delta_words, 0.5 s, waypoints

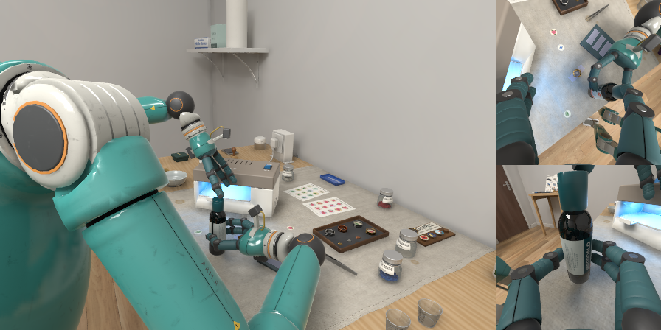R -64 408 660, -79 17 58, 59 0 81, 34, tips 0 -27 146, 12 24 146, -12 24 147. L -55 321 744, 49 84 -22, -11 -19 -98, 126, tips 0 75 146, 12 -74 147, -12 -74 147. Base. Camera 1226, 0 33 94, 100 -1 0

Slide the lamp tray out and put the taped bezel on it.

R right 1 close 15t500513496i500490497m500489497 L left 5 up 40 near 9 tipaway 2t500500500 B500500500
